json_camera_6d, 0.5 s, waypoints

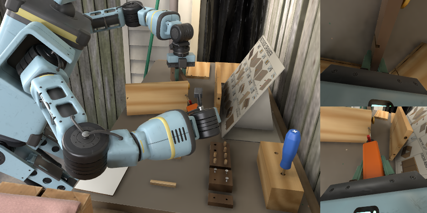R 125 41 921, 4 -2 100, 94 -34 -4, 42. L 85 -107 1165, 0 89 46, 99 -6 12, 15. Base. Camera 551, 0 -89 -46
{"right": {"position": [0.125, 0.041, 0.921], "rotation": [-0.336, -0.942, -0.006, 0.941, -0.336, -0.040], "gripper": 0.042}, "left": {"position": [0.085, -0.107, 1.165], "rotation": [-0.130, -0.458, 0.880, 0.992, -0.057, 0.117], "gripper": 0.015}, "base": [0.000, 0.000, 0.000]}

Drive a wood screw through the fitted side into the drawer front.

{"right": {"position": [0.121, 0.035, 0.932], "rotation": [-0.325, -0.945, -0.019, 0.945, -0.325, -0.028], "gripper": 0.032}, "left": {"position": [0.084, -0.103, 1.155], "rotation": [-0.120, -0.441, 0.889, 0.993, -0.059, 0.105], "gripper": 0.000}, "base": [0.000, 0.000, 0.000]}
